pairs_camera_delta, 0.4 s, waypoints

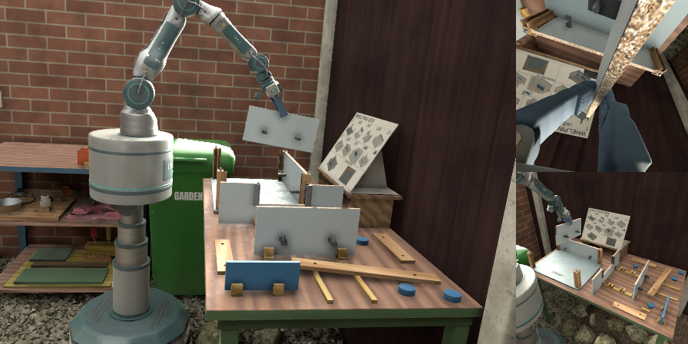R 114 -251 1900, 46 85 27, -13 -23 96, 11. Base. Camera 1312, 7 -97 -23

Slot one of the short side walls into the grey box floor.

position x=-91 y=-24 z=+131 rotation rx=+1.1 ry=+1.6 rz=-5.5 grip=-10 | base forward=+0 left=+0 turn_left=+0.0
